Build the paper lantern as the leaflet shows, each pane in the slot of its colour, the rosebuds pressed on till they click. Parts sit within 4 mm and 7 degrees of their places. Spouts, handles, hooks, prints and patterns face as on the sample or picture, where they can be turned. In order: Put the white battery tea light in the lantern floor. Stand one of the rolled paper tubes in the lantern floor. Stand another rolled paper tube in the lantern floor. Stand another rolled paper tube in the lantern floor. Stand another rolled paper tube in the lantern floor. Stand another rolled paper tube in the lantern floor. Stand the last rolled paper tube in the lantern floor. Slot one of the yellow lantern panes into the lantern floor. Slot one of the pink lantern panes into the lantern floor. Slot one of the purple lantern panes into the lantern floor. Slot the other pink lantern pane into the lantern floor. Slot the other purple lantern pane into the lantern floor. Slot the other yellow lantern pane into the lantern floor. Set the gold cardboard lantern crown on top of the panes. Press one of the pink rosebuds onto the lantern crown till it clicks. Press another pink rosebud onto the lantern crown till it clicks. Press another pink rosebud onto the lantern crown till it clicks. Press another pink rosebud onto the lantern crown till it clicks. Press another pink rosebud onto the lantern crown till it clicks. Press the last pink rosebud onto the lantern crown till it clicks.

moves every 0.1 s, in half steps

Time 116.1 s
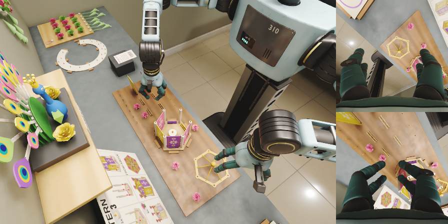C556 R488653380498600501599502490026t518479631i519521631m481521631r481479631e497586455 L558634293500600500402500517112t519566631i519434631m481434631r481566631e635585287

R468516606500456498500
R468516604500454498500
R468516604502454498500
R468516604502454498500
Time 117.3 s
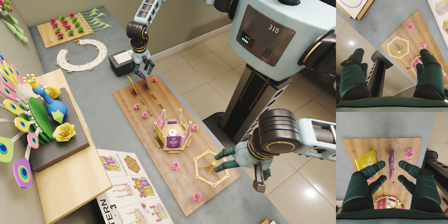C556 R474665424500600500584500553026t518479631i519521631m481521631r481479631e507592490 L558634293500600500402500517112t519566631i519434631m481434631r481566631e634585287

R502520500
hold
hold
hold
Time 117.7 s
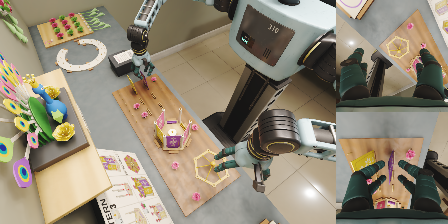C556 R474668424500600500585500553026t518479631i519521631m481521631r481479631e507592490 L558634293500600500402500517112t519566631i519434631m481434631r481566631e634585287

hold
hold
hold
R502498498
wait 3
R502502502t500505500i500495500m500496500r500504500
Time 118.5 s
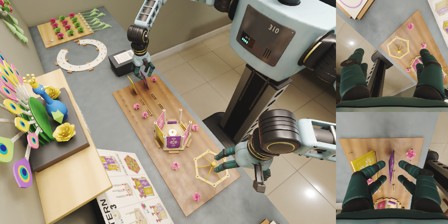C556 R474668424500600500585500553026t518479631i519521631m481521631r481479631e507592490 L558634293500600500402500517112t519566631i519434631m481434631r481566631e634585287

R502506502
Rt500505500i500495500m500496500
Rt500505500i500495500m500496500r500504500
Rt500505500i500495500m500496500r500504500
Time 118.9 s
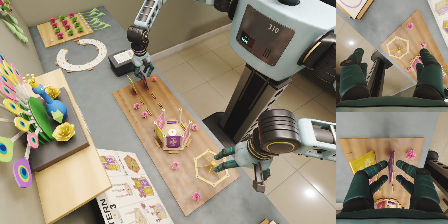C556 R474669424500600500585500553014t518485631i519516631m481517631r481483631e507593490 L558634293500600500402500517112t519566631i519434631m481434631r481566631e634585287

Rt500505500i500495500m500496500r500504500
Rt500505500i500495500m500496500r500504500
Rt500505500i500495500m500496500r500504500
Rt500505500i500495500m500496500r500504500
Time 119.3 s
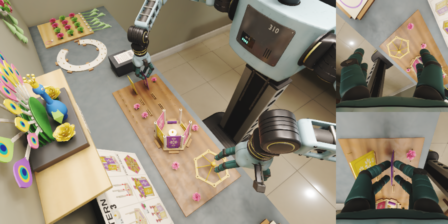C556 R474669424500600500585500553002t518491631i519510631m481512631r481488631e507593490 L558634293500600500402500517112t519566631i519434631m481434631r481566631e634585287

Rt500505500i500495500m500496500r500504500
Rt501500500i500499500m500496501r500504501
Rm500496500r500504500
Rt500499499m500495500r500504500
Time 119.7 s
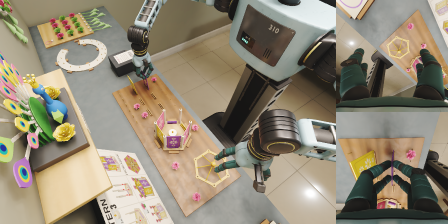C556 R474669424500600500585500553000t519492631i519509632m481508631r481492631e507593490 L558634293500600500402500517112t519566631i519434631m481434631r481566631e634585287

Rt499505498i500493497m500496498r500504498
Rt499509496i500487494m500491495r500509495
Rt500513495i500482492m500485492r500515492
Ri500483492m500485492r500515492
hold
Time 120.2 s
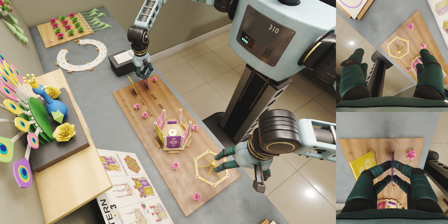C556 R474669424500600500585500553000t519494631i519507631m481507631r481494630e507593490 L558634293500600500402500517112t519566631i519434631m481434631r481566631e634585287

R502498500
R502488500
R502472498
R507448493500496500500e500480500 Le500500500
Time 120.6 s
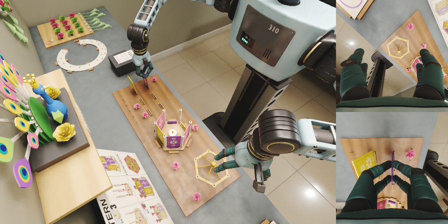C556 R474666423500600500584500554000t519495631i519507631m481507631r481494630e507592490 L558634293500600500402500517112t519566631i519434631m481434631r481566631e634585287

R513426482500488500500
R528420460500478500500
R542424440500466500500
R550436427500460500500
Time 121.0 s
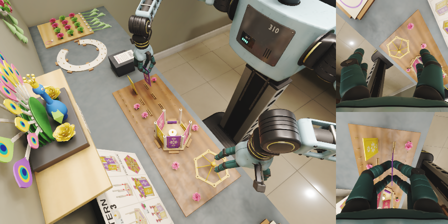C556 R479653416499600500576500565000t519495631i519507631m481507631r481494630e506588488 L558634293500600500402500517112t519566631i519434631m481434631r481566631e634585287

R552446423500456500500
R554456423500456498500
R554462423500456498500e477478438
R554466423498456500500
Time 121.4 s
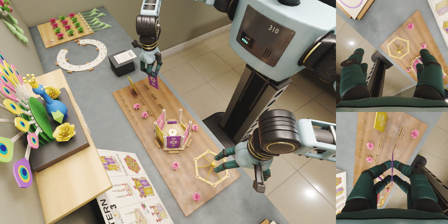C556 R488645402500600501556500583000t519495631i519507631m481507630r481494630e502585479 L558634293500600500402500517112t519566631i519434631m481434631r481566631e634585287

R554466423498456500500
R554466423498456500500
R554466423500456500500
R554468423500456500500
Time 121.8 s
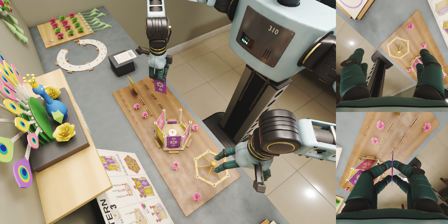C556 R497639388499600500532500595000t519495631i519507631m481507630r481494630e499582467 L558634293500600500402500517112t519566631i519434631m481434631r481566631e634585287

R554468423498456500500
R554470423498456498500
R552472425498458500500
R544480436498464500500e504488432
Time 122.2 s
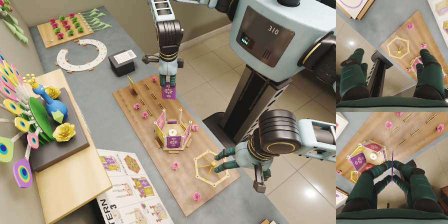C556 R506635375500600500506500600000t519495631i519507631m481507630r481494630e498579453 L558634293500600500402500517112t519566631i519434631m481434631r481566631e634585287

R534490452498472500500e506490448
R520504473
R509516491498492500500
R504516501
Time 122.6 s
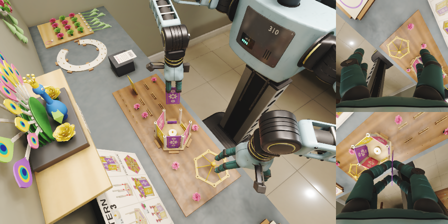C556 R510635369500600500496500600000t519495631i519507631m481507630r481494630e499578446 L558634293500600500402500517112t519566631i519434631m481434631r481566631e634585287

R501510504
hold
hold
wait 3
R499500504
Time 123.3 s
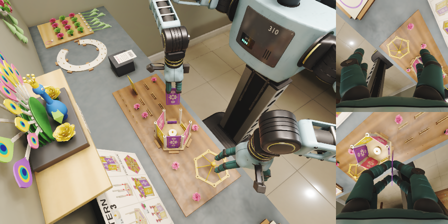C556 R510636370500600499496501600000t519495631i519507631m481507630r481494630e499579446 L558634293500600500402500517112t519566631i519434631m481434631r481566631e634585287

hold
hold
R501498504
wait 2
R500512500
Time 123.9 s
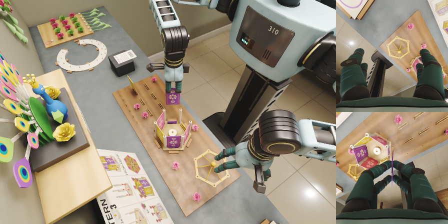C556 R510636370500600499496501600000t519495631i519507631m481507630r481494630e499579446 L558634293500600500402500517112t519566631i519434631m481434631r481566631e634585287

R501530494498498502500
R500560488495498503500
R500584484
R501600482
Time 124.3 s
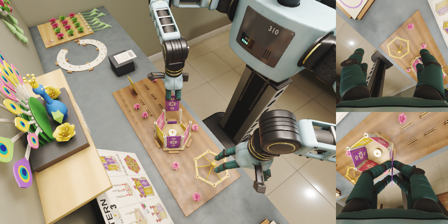C556 R509647367499600498495502600000t519495631i519507631m481507630r481494630e499583445 L558634293500600500402500517112t519566631i519434631m481434631r481566631e634585287

R502602484
R503586490
R503560496
R502534500
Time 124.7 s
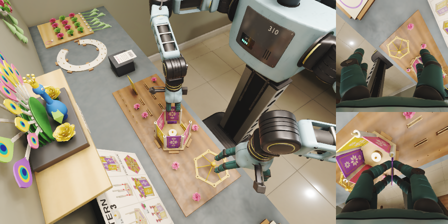C556 R510661365499600498495502600000t519495631i519507631m481507630r481494630e499590441 L558634293500600500402500517112t519566631i519434631m481434631r481566631e634585287

hold
hold
hold
hold
R500506502t500508496i500486493m500489495r500510495
